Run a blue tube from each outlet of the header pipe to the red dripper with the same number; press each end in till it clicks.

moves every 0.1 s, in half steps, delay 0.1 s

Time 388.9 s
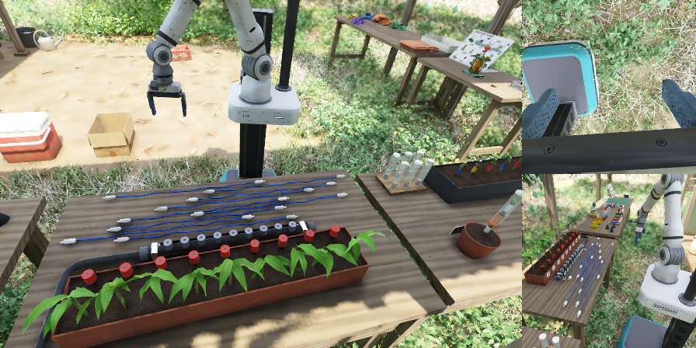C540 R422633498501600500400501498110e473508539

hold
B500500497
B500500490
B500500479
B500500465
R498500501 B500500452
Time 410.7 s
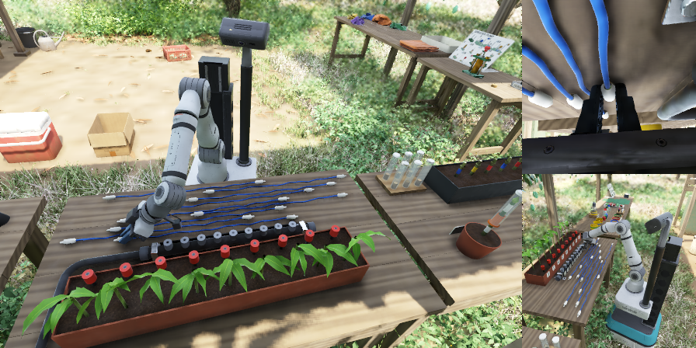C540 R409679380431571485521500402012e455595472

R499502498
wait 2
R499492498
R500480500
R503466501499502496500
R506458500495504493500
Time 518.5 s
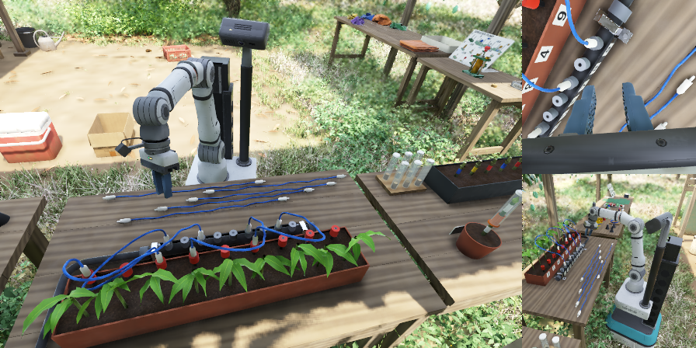C540 R448637390508596474423522559028e456587498

R587528568523514476500
R588528565523516476495
R592530558523516476500
R597530549523516476500
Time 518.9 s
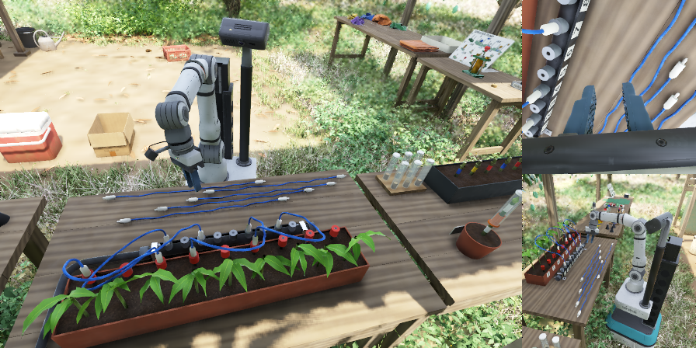C540 R469644406523597490436523573027e458586506

R601530542524516478500
R603528537524514478500
R604528534523514476500
R604528534521516477500
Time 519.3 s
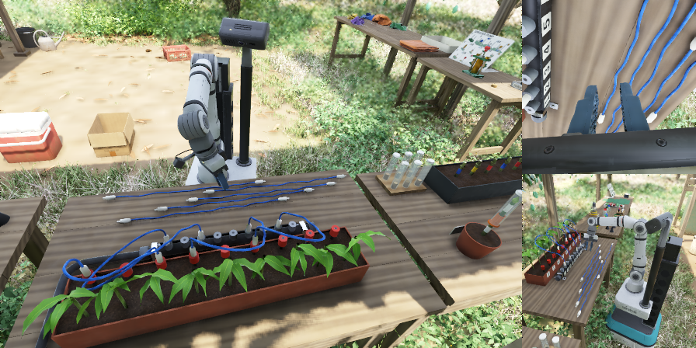C540 R490651415537593503448518583023e459586506

R604528534521516477500
R604528534523516476500
R601530531523516476500
R595530531521516477500
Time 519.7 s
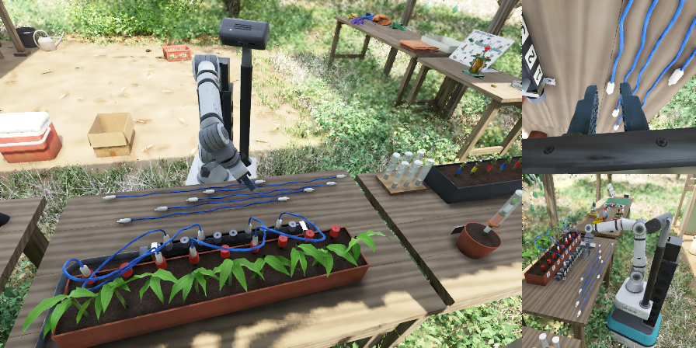C540 R513657423553584513461511591023e461586504

R579536524518514480500
R562544518515512484500
R540548509512510487500
R519544506509508490500
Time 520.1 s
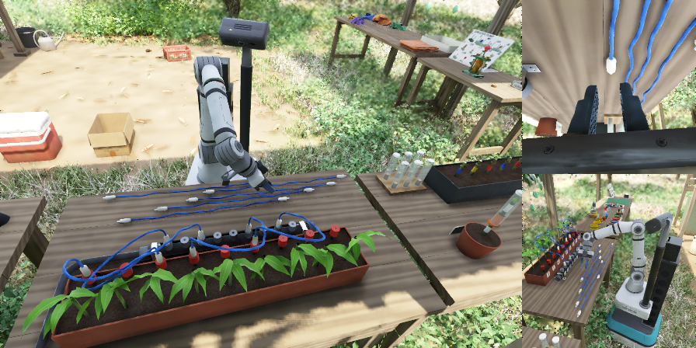C540 R528665428564574517471503596023e463587500

R507534502506504493500
R502524499503502497500
R500512500
hold
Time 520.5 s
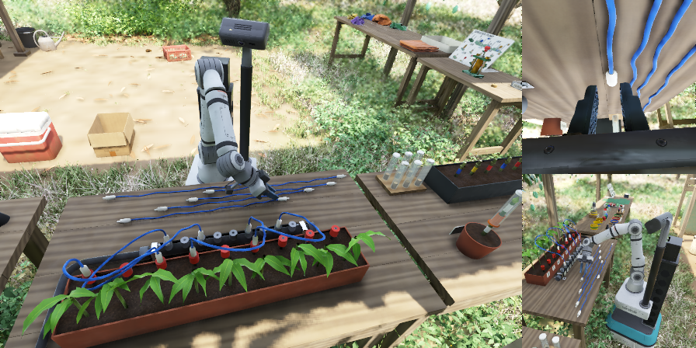C540 R530672428568571518474500597023e464587497

hold
hold
R511504502
R522510507501502497500
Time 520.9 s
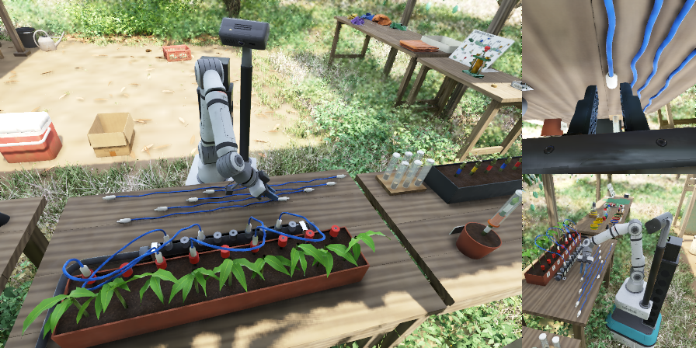C540 R530672429568571518474500597023e464587497

R532516512
R535520513500502500500
R528522511
R515520505
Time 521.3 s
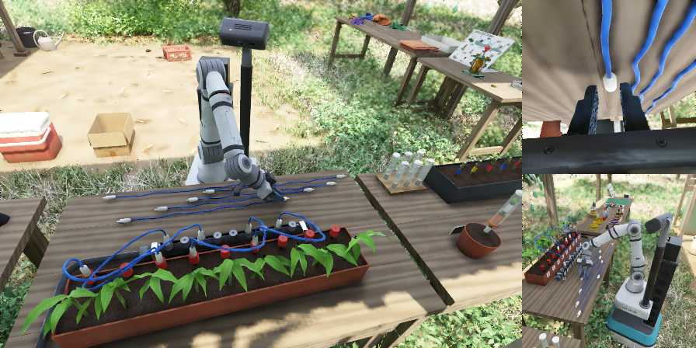C540 R537676431569571517475500597023e466588496

R507516502
R504512500
R503506501
R503504501500500500477
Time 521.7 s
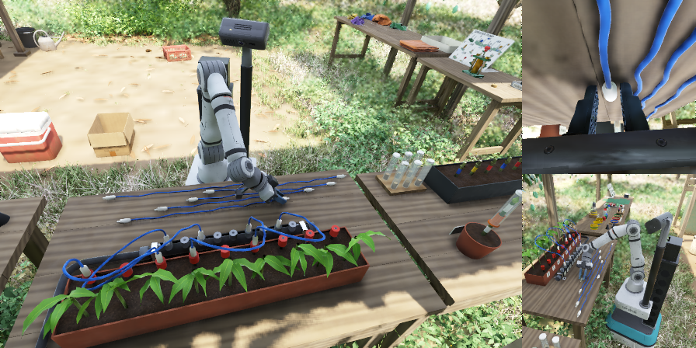C540 R538679431569571517476500597023e467588495

hold
hold
hold
R501504497
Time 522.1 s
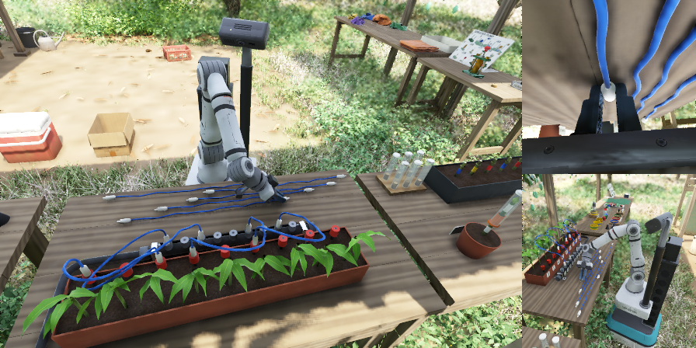C540 R538679432569570518475500597012e467588495

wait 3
R501494497
R501482497
R500466500498498501500
R499458498494496502500
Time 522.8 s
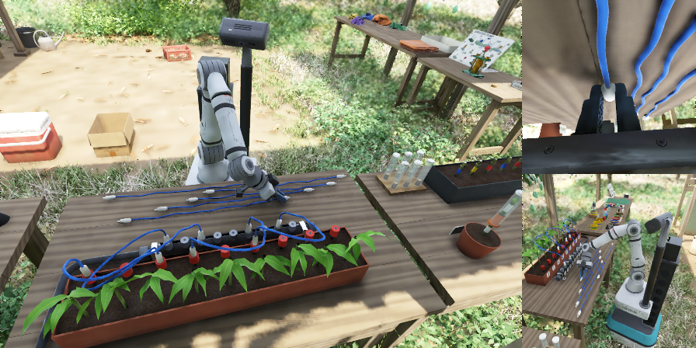C540 R538676431569571517475500597012e467588495

R499458492488492507500
R498464490485486510500
R499474485480482514500
R500486483476480515500
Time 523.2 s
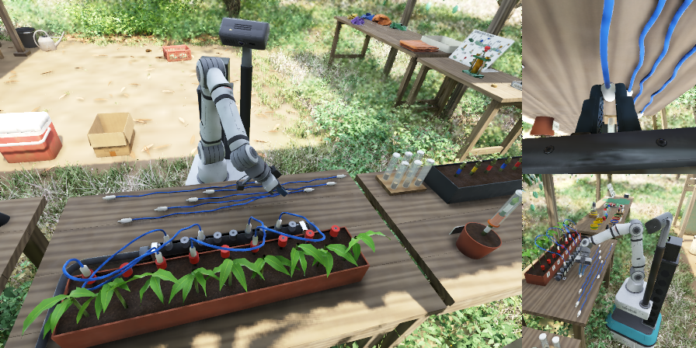C540 R538668429563576516467508594012e465587499

R499490481474480516500
R499490481472478517500
R499490481472478517500
R499490481472478517500
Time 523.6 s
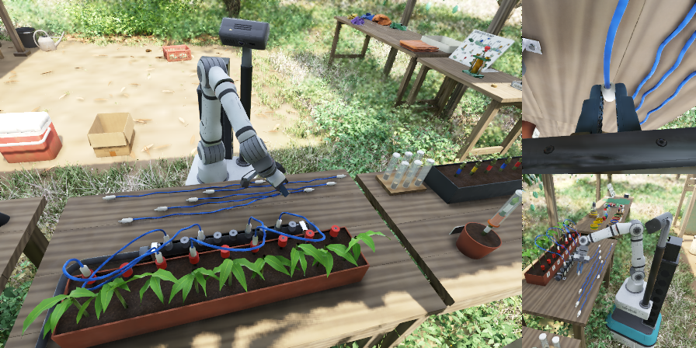C540 R538666425551586509451521585012e466587499

R499488481474478516500
R499488479474480516500
R499488479472480517500
R499488481472478517500
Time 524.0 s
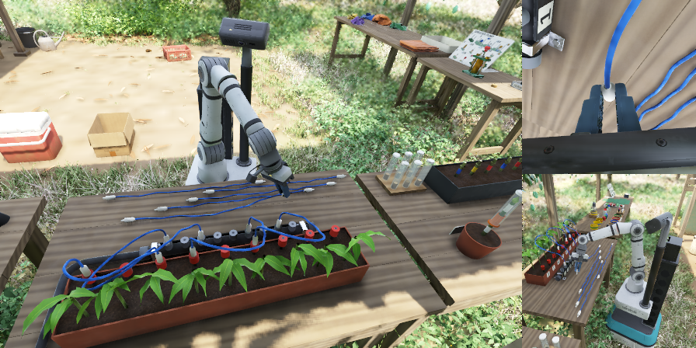C540 R538663421539592498435529571012e467587500

R501488480474478516500
R501488478474478516500
R499488479472478517500
R501486478472480517500
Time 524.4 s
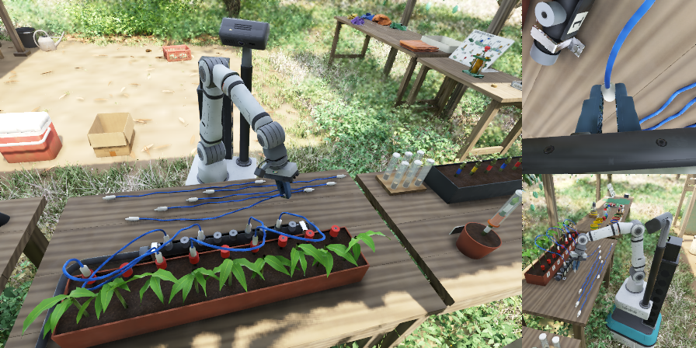C540 R538661416528594483419533549012e468587501

R501486478474480516500
R501486478474478516500
R501486478472478517500
R501486478473480519500
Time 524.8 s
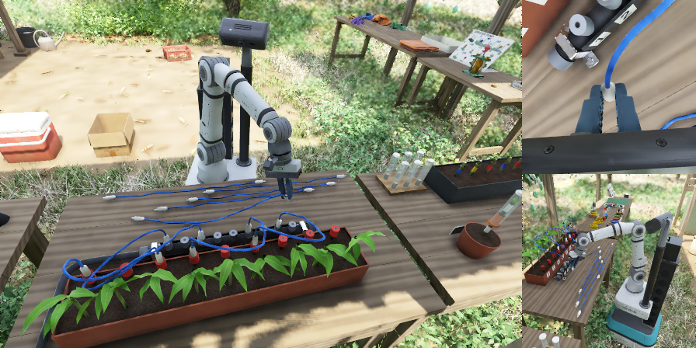C540 R538658412521593470410531531012e468587502

R501486478473478519500
R502484478472478517500
R503484480474478516500
R503484480474478516500
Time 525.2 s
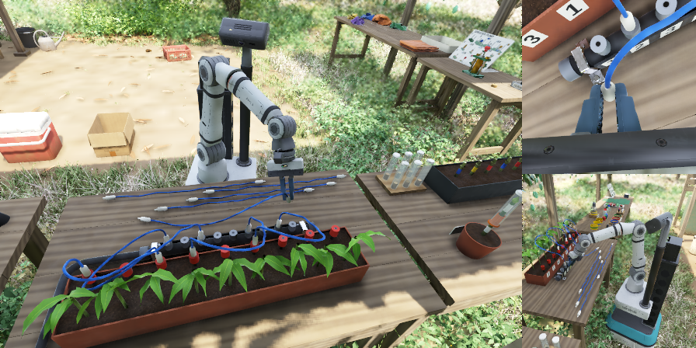C540 R539654407515587453403521508012e469587504

R501484478474480516500
R503484480472480517500
R503486480474478516500
R504488477476480515500
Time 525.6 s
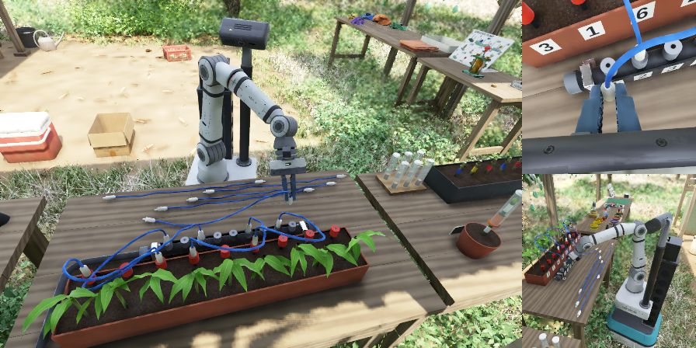C540 R539652403514579440401511491012e468586505

R504498471479484512500
R509510467484488508500
R508520463491492505500
R506524466495496504500
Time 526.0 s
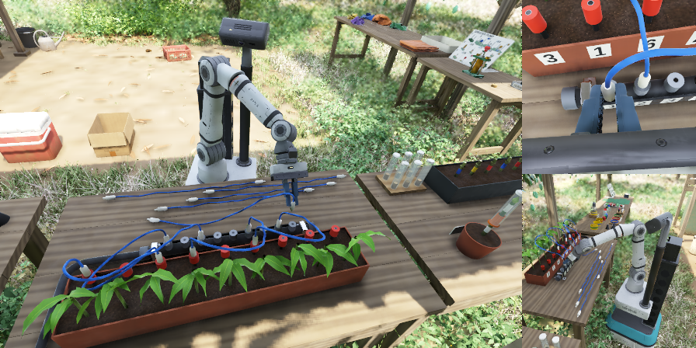C540 R540652396515571431402501479012e469587504

R505520473
R505514483
R503508490
R501502497
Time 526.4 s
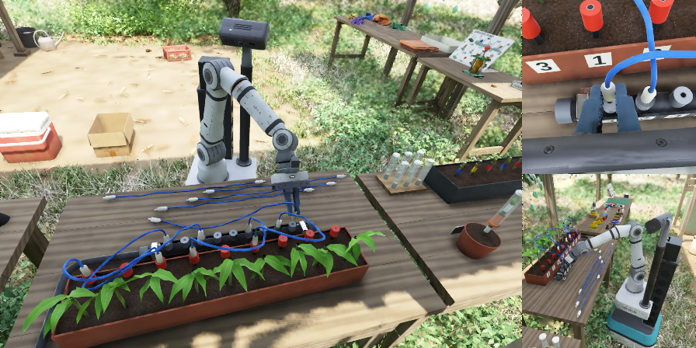C540 R541656391515571431402499478012e473588499

hold
hold
hold
hold
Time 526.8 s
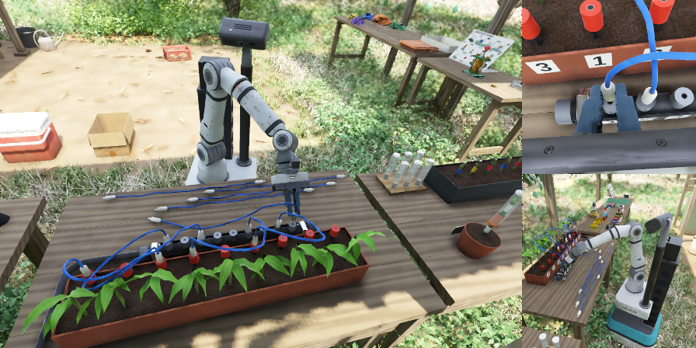C540 R541656391515570431402499478012e473588499

hold
hold
hold
hold
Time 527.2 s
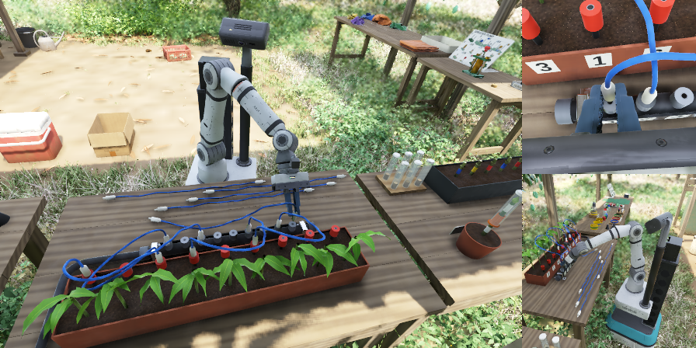C540 R541656391515570431402499478012e473588499

hold
hold
hold
R500504500
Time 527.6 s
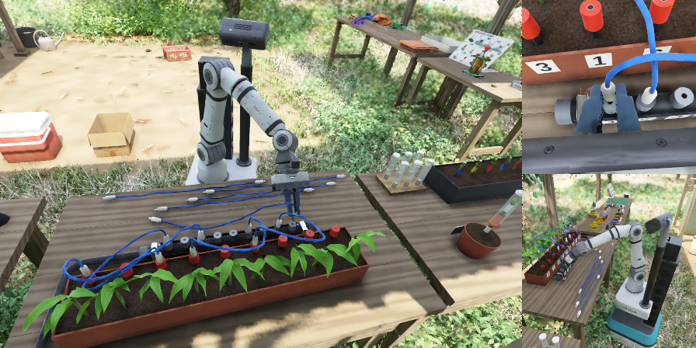C540 R541656391515570431402499478012e473588499

R501510502
R501516502
R501518502
R500516500
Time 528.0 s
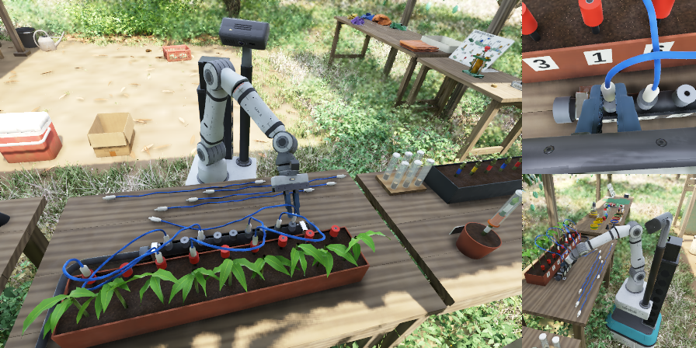C540 R542659391515570431402499478012e474588498

R500512500
R500508500
R500506500
R500506500
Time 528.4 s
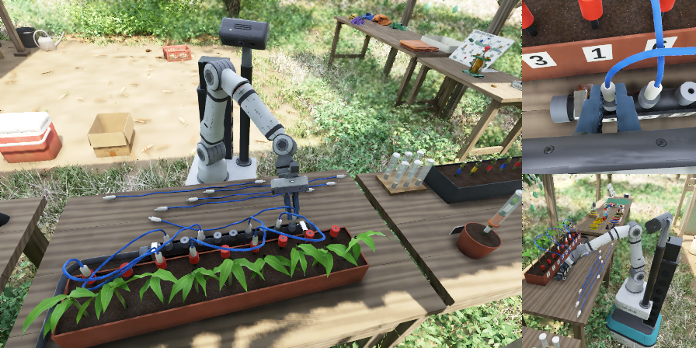C540 R542661391515570430402499478012e474588498

hold
hold
R501514497504500500500
R501524497
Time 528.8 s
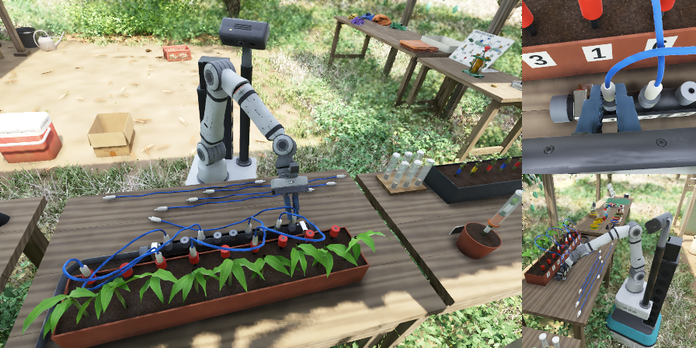C540 R542662391515571431402499478012e474588497

R500534496504500500500
R500544496507500502500
R502544493
R502540495
